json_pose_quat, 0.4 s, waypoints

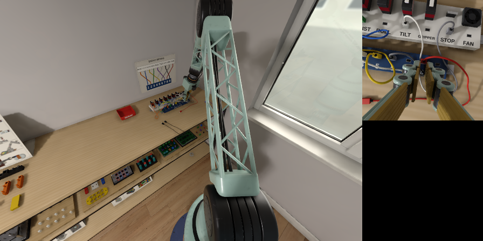R 872 -510 60, 34 0 -94, 0 -100 0, 11. Base. Camera 46 160 752, 59 -44 -68, -60 -80 0
{"arm": {"position": [0.872, -0.510, 0.060], "rotation": [0.001, -0.985, 0.002, -0.172], "gripper": 0.011}, "base": [0.000, 0.000, 0.000]}

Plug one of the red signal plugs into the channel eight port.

{"arm": {"position": [0.872, -0.510, 0.050], "rotation": [0.001, -0.985, 0.001, -0.173], "gripper": 0.000}}
